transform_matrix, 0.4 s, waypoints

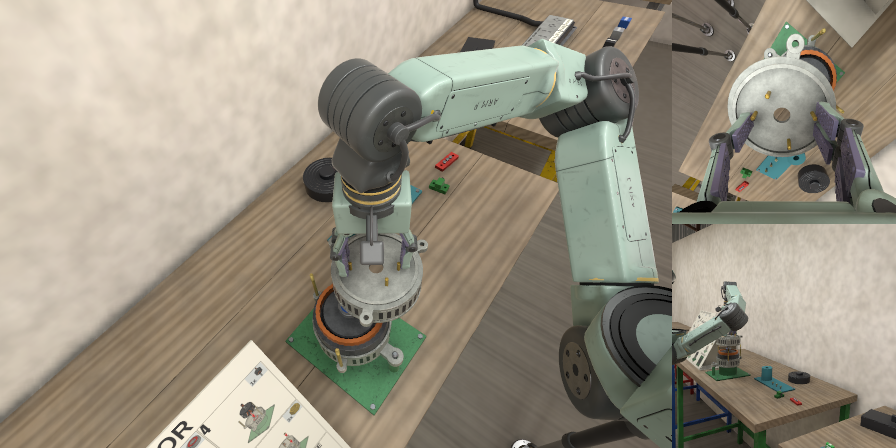R 523 150 255, 0 -1 -100, 66 75 0, 72. Base. Camera 311 326 700, 53 -31 -79, -61 -79 -10
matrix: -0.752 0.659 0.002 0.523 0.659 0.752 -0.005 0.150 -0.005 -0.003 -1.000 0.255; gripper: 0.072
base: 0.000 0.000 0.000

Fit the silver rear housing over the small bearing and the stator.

matrix: -0.750 0.661 -0.002 0.532 0.661 0.750 0.006 0.191 0.005 0.004 -1.000 0.250; gripper: 0.063
